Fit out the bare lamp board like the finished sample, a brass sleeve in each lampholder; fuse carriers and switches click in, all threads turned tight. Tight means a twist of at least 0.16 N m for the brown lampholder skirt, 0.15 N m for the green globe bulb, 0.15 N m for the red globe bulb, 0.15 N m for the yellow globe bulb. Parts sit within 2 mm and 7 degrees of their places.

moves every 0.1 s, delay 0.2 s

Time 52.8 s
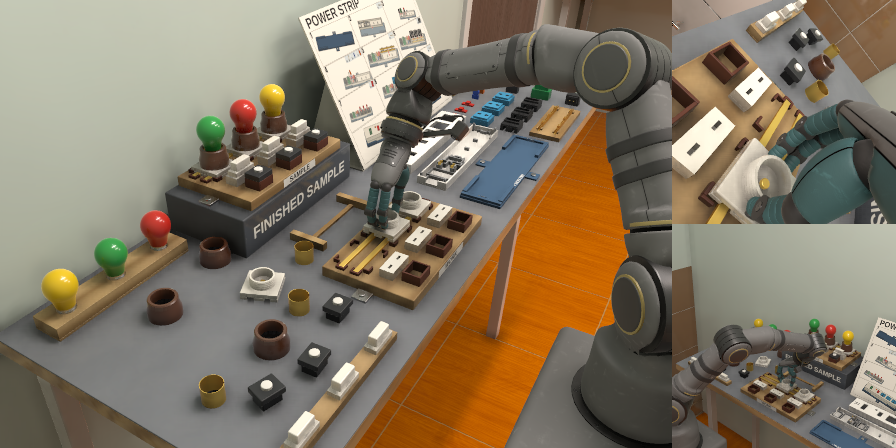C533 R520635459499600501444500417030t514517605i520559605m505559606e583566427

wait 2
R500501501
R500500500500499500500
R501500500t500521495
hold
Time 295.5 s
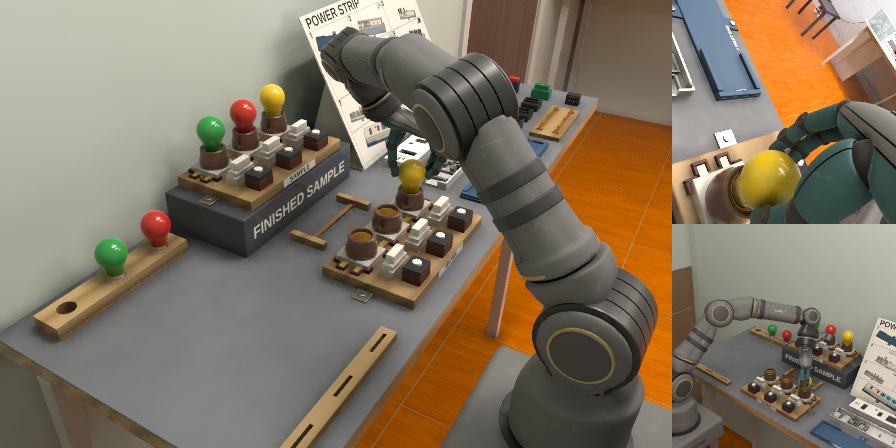C533 R531624476500600500600500493040t508512604i522565605m505565606e533566403

R501493500t502494500i499507500m500506500
R500486500t503495500i499506500
R498477499500499500500
R494471498500496500500t502499500i499501500
R480469495500487500500t502498500i499502500m500502500
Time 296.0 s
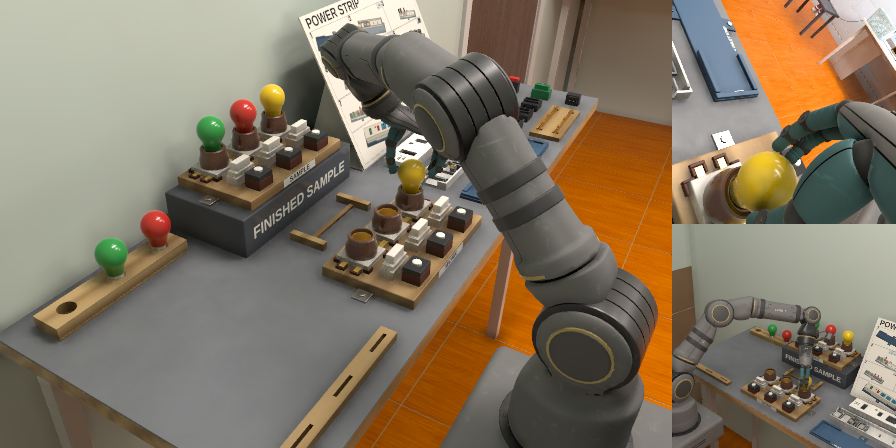C533 R531622476500600500600500492051t510508604i521571605m505571606e533566403

R464472490500478500500
R447478485500467500500
R437484482500461500500
R431490480500456500500
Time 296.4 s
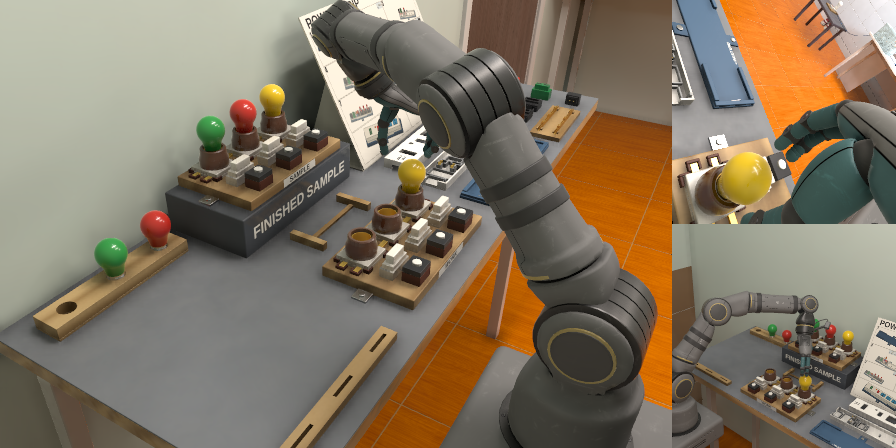C533 R526613475499600500600501503055t512506604i520573605m505573605e534564401

R428494480500455500500
R427497479500454500500
R427499480500454500500
R427501479500454500500
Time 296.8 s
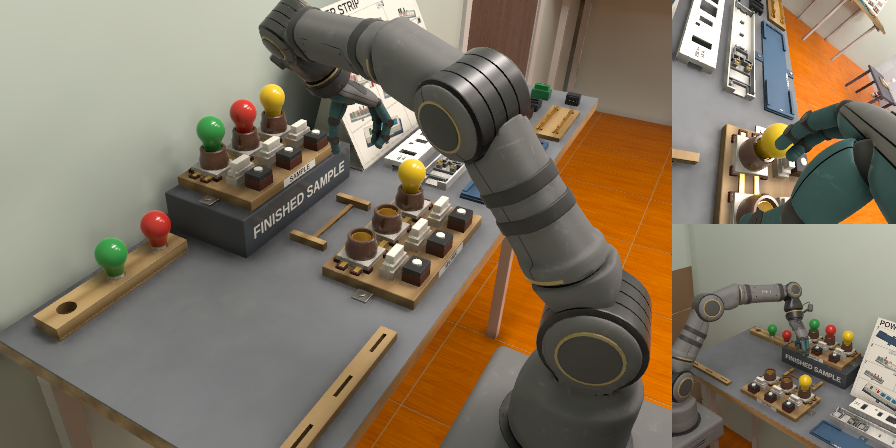C533 R505609469500600500588500547056t513505604i520574605m505574605e532562393

R427504480501454500500
R427506479500454501500
R427507480500454501500
R427508480500454501500
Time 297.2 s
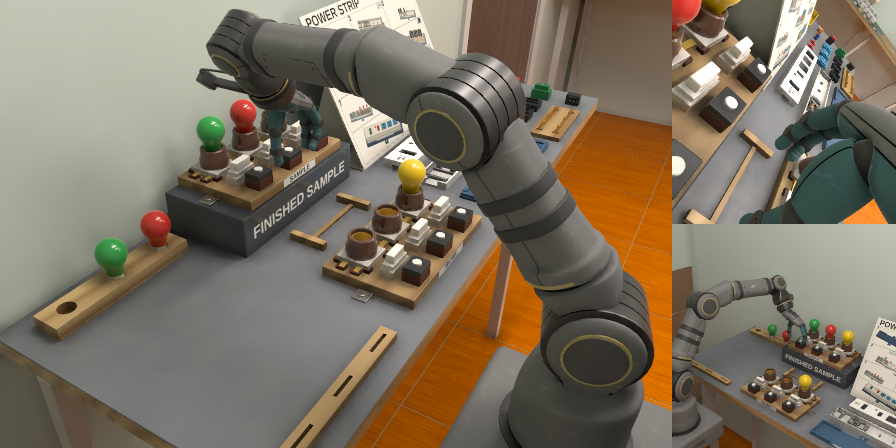C533 R482609463500600500554500584056t513505604i520574605m505574605e530562389

R428511480500455501500
R429513480500455501500
R432516481500457501500
R440518484500462501500
